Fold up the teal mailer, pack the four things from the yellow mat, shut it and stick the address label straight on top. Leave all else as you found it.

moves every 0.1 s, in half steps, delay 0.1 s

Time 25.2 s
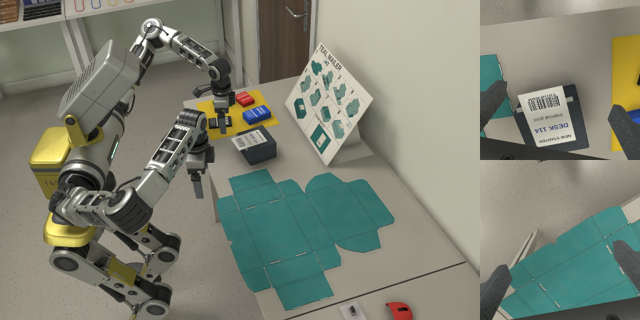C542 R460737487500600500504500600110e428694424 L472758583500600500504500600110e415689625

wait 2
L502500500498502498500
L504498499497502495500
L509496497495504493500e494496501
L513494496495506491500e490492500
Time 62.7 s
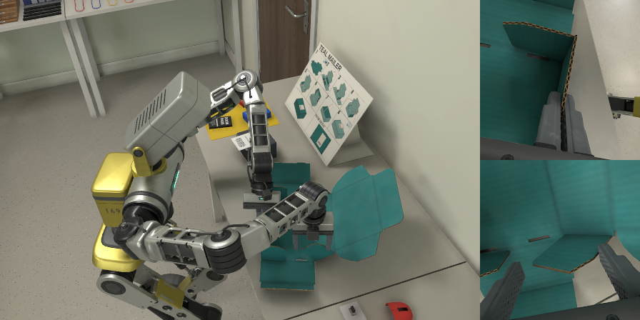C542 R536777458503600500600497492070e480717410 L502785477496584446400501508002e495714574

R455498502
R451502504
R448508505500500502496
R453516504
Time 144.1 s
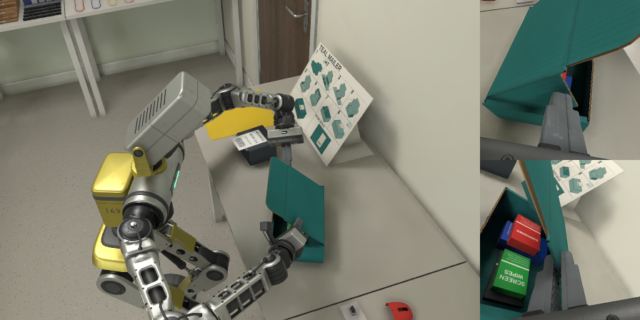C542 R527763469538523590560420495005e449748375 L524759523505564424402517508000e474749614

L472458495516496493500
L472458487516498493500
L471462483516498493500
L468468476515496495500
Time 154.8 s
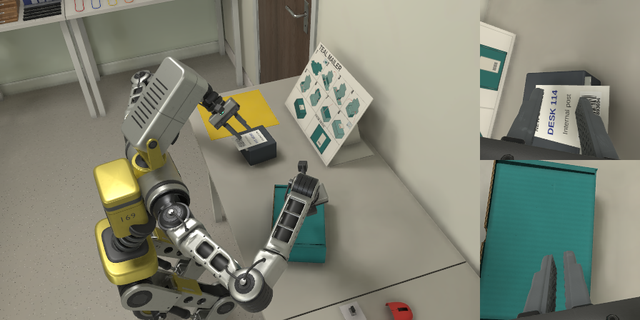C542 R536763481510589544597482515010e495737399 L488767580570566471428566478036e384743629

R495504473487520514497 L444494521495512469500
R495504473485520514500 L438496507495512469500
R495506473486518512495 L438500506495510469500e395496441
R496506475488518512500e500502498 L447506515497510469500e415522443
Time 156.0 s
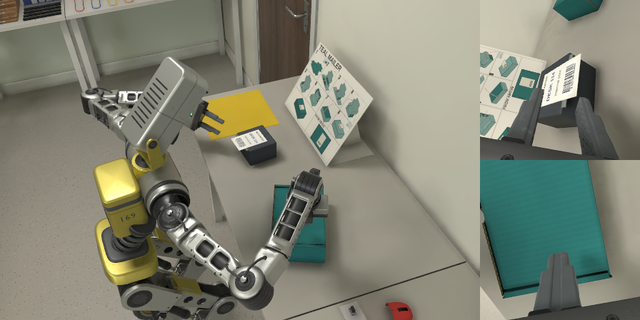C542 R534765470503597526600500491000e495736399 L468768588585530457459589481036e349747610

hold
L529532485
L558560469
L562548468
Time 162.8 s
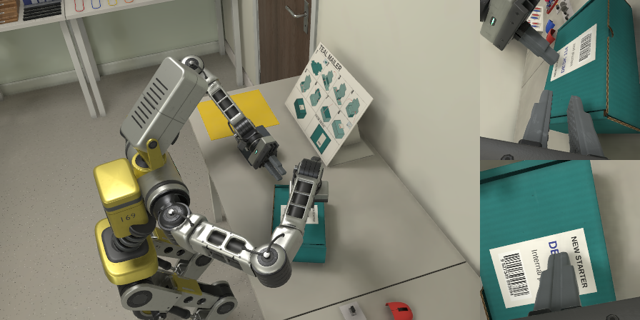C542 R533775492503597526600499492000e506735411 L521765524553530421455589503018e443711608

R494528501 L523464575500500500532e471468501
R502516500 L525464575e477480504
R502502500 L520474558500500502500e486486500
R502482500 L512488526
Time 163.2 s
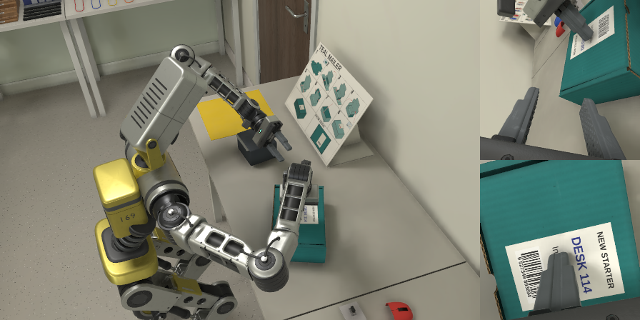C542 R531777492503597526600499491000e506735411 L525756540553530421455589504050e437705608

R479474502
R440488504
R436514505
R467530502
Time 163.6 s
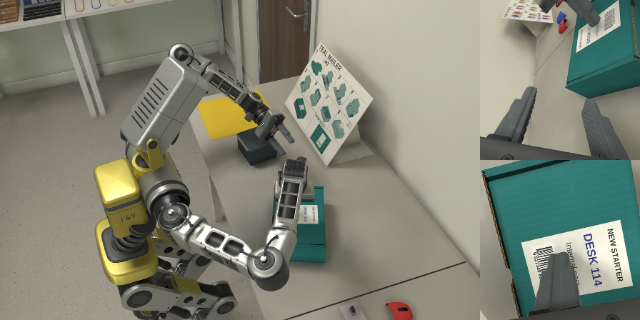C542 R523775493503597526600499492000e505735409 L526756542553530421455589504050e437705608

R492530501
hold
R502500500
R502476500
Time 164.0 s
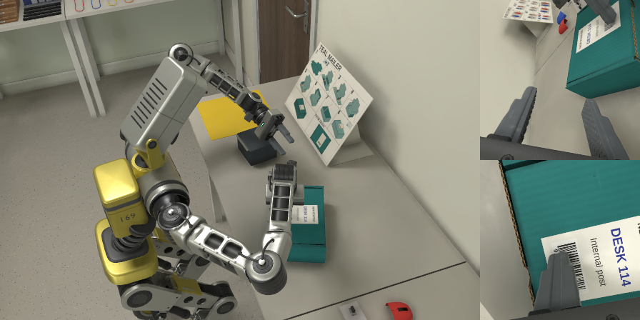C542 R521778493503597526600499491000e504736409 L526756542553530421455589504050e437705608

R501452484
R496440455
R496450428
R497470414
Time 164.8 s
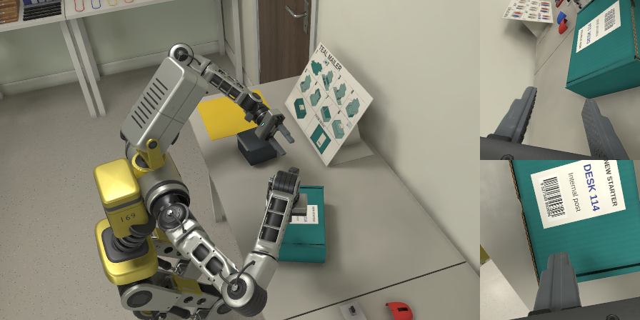C542 R520764467503596526600499491000e485739391 L526756542553530421455589504050e437705608

R498496406498500502540
R498496408498500502513
R498498429
R500500465
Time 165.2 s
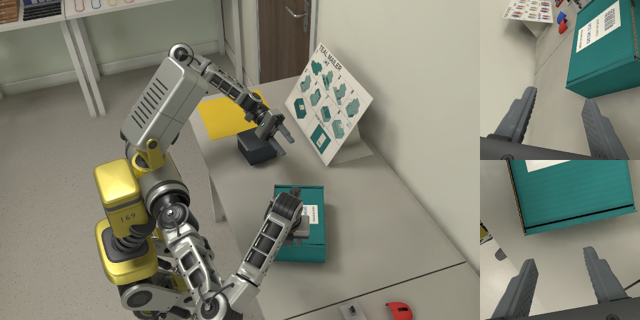C542 R519763446502597526600500491050e473743385 L526756542553530421455589504050e437705608

R501500494
hold
hold
hold
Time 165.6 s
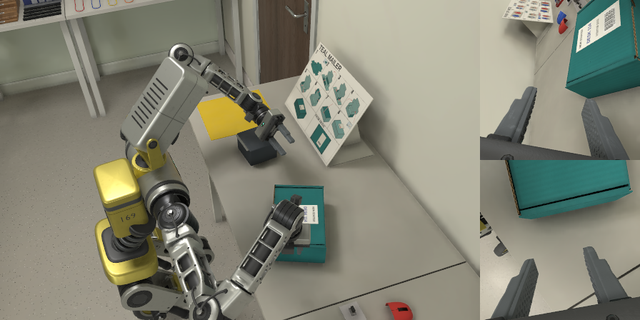C542 R519763444502597526600500492050e472743385 L526756542553530421455589504050e437705608

hold
hold
hold
hold
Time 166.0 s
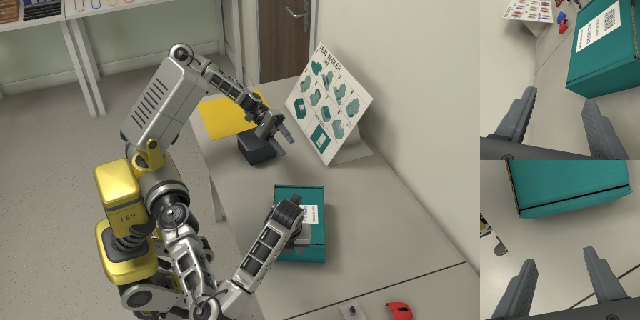C542 R519763444502597526600500491050e472743385 L526756542553530421455589504050e437705608

hold
hold
hold
hold
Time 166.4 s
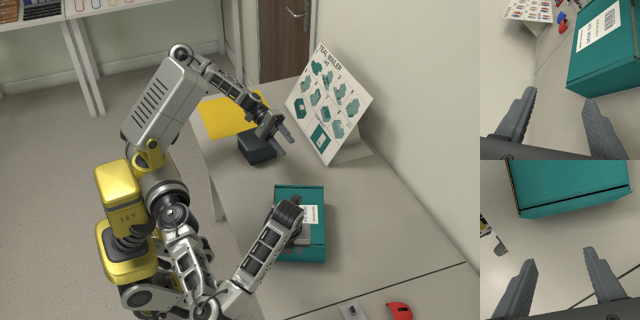C542 R519763444502597526600500491050e472743385 L526756542553530421455589504050e437705608

done
